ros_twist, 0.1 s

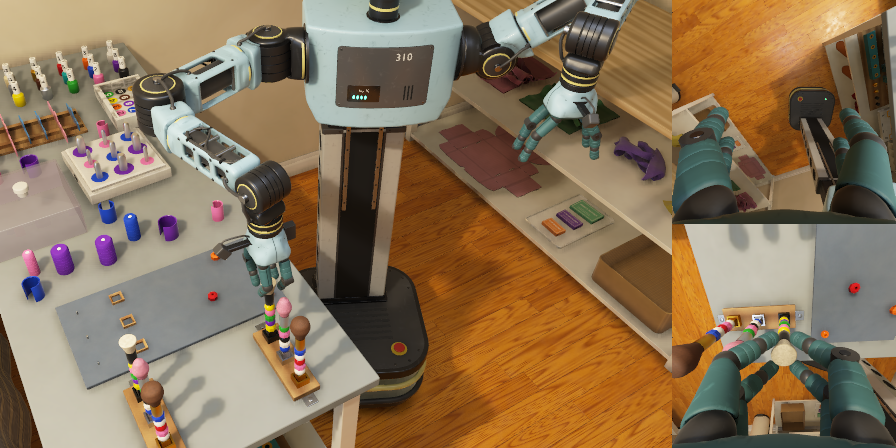R 509 -253 175, 0 1 -100, -92 -39 0, 10, tips 19 -13 131, 19 14 131, -19 14 131, -19 -14 131. L 385 277 361, 0 0 -100, 0 -100 0, 112, tips 19 66 131, 19 -66 131, -19 -66 131, -19 66 131. Base. Camera 1333 -246 1076, -73 10 -68, 10 99 4

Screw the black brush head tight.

right_twist: {linear: {x: 0.000, y: 0.000, z: 0.000}, angular: {x: 0.00, y: 0.04, z: 0.03}}
right_gripper: {position: 0.000}
right_thumb: {thumb_x: 0.000, thumb_y: 0.016, thumb_z: 0.000}
right_index: {index_x: 0.000, index_y: -0.012, index_z: 0.000}
right_middle: {middle_x: 0.000, middle_y: -0.012, middle_z: 0.000}
right_ring: {ring_x: 0.000, ring_y: 0.013, ring_z: 0.000}
left_twist: {linear: {x: 0.000, y: 0.000, z: 0.000}, angular: {x: 0.00, y: 0.00, z: 0.00}}
left_gripper: {position: 0.112}
left_thumb: {thumb_x: 0.000, thumb_y: 0.000, thumb_z: 0.000}
left_index: {index_x: 0.000, index_y: 0.000, index_z: 0.000}
left_middle: {middle_x: 0.000, middle_y: 0.000, middle_z: 0.000}
left_ring: {ring_x: 0.000, ring_y: 0.000, ring_z: 0.000}
cmd_vel: {linear: {x: 0.000, y: 0.000}, angular: {z: 0.00}}
